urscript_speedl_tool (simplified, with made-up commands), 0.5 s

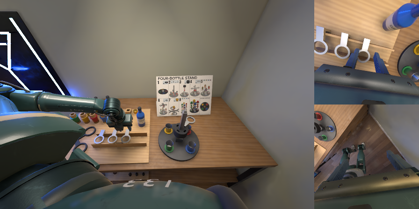R 381 136 19, 0 100 0, 87 0 -50, 110. L -177 479 359, 1 97 23, 100 -2 5, 42. Base. Head 30 40. Camera 596, 0 64 77, 100 0 0

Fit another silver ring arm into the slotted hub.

right: speedl(in_tool([0.000, 0.000, 0.000, 0.00, 0.00, 0.00]), a=5)
right: rq_move(0)
left: speedl(in_tool([0.002, -0.006, 0.027, -0.01, 0.00, 0.01]), a=5)
left: rq_move(157)
set_base([0.000, 0.000, 0.000])
set_head([0.00, 0.00])
